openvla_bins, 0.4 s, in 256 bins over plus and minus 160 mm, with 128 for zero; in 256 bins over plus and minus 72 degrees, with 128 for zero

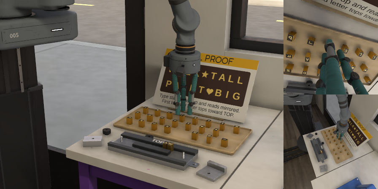R 141 50 1456, 1 94 34, 88 -17 45, 29. Camera 587, -1 -94 -34

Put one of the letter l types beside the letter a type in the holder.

130 134 130 128 128 127 59
